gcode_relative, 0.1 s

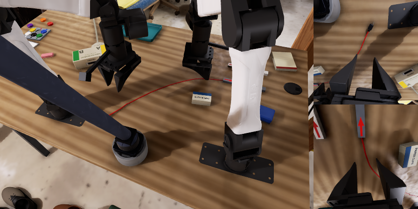R 372 -158 29, -6 1 -100, -99 -11 6, 55. L 148 111 106, -2 2 -100, 31 95 1, 45. Camera -222 -197 570, 57 25 -78, 33 -94 -6

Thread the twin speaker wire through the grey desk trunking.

T1 G91 G1 X-2.3 Y6.6 Z0.2 A0.1 B0.2 C3.2 S55.0
T2 G91 G1 X0.0 Y0.0 Z0.0 A0.0 B0.0 C0.0 S44.9
